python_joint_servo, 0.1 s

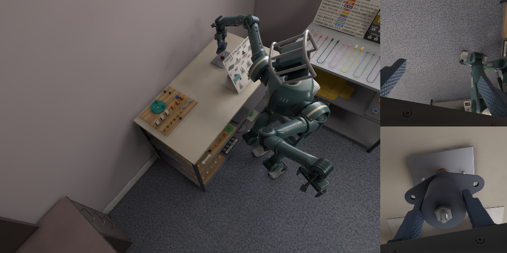R joints 39 125 -94 65 -41 66 -9, 13 -765 179, -1 0 -100, -90 -44 1, 56. L joints 103 -7 62 101 70 115 78, 314 475 379, 0 0 -100, 0 -100 0, 110. Torso joints 376. Base. Camera 800 590 1548, -13 -51 -85, -87 47 -15
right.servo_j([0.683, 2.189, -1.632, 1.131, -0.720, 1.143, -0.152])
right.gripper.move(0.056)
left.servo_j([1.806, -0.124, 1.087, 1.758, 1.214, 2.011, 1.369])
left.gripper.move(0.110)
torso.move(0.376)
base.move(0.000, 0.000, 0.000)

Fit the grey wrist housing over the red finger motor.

right.servo_j([0.690, 2.181, -1.669, 1.141, -0.705, 1.111, -0.103])
right.gripper.move(0.046)
left.servo_j([1.806, -0.123, 1.088, 1.758, 1.214, 2.011, 1.369])
